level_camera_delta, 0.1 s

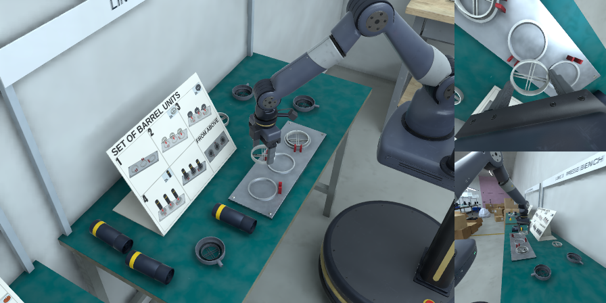R 102 984 1027, 0 100 0, 46 0 -89, 76. Base. Camera 1069, -1 69 72, 100 1 0

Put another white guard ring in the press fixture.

R497501449499503500489 B500500500
